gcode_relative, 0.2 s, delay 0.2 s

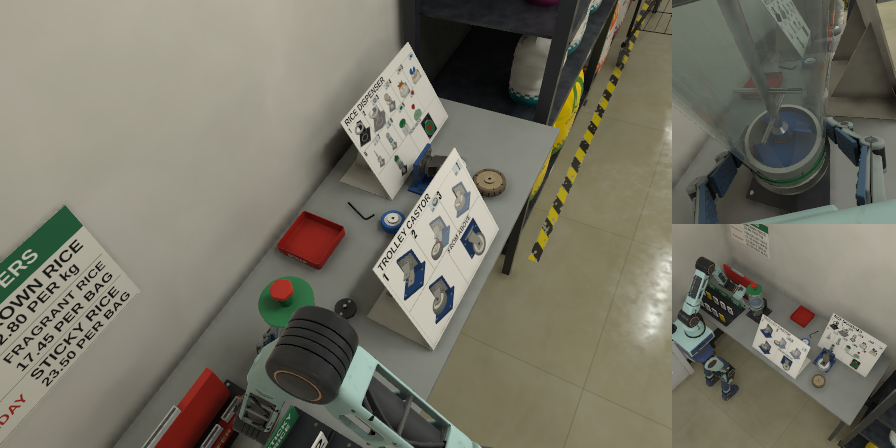R 506 -144 1011, 32 -77 -56, -92 -39 1, 117. Base. Camera 55 163 2046, 41 -47 -78, -84 -52 -13

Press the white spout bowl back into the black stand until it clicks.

G91 G1 X0.0 Y0.0 Z-2.8
